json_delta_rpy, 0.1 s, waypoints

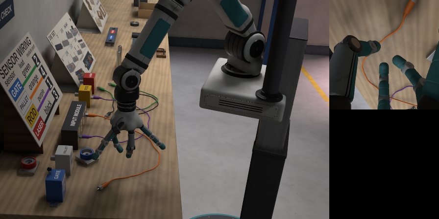R 352 406 114, -5 7 -100, 62 -78 -9, 30, tips 0 -23 146, 113 -37 129, 13 19 146, -14 19 147, -113 -37 129. Base. Camera -67 1551 902, 23 -86 -46, -96 -29 7

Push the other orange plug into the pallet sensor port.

{"arm": {"position": {"x": 20.4, "y": 20.4, "z": -12.4}, "rotation": {"roll": 3.5, "pitch": 3.3, "yaw": 20.0}, "thumb": {"thumb_x": 0.0, "thumb_y": -0.3, "thumb_z": 0.7}, "index": {"index_x": 0.3, "index_y": 0.0, "index_z": -0.3}, "middle": {"middle_x": 0.0, "middle_y": 0.7, "middle_z": 0.4}, "ring": {"ring_x": -0.1, "ring_y": 0.0, "ring_z": 0.0}, "little": {"little_x": -0.3, "little_y": 0.2, "little_z": -0.3}}, "base": {"forward": 0.7, "left": -0.6, "turn_left": 0.0}}
